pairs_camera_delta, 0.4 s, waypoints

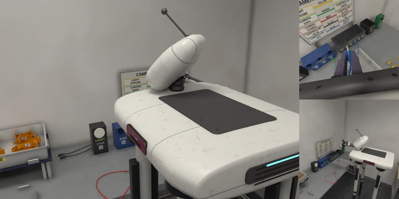R 126 -52 1426, 14 29 95, 99 -8 -13, 11. Base. Camera 838, -3 -95 -32

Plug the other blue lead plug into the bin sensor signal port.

position x=-33 y=-121 z=-59 rotation rx=+12.0 ry=-7.8 rz=+0.1 grip=-11 | base forward=+0 left=+0 turn_left=+0.0
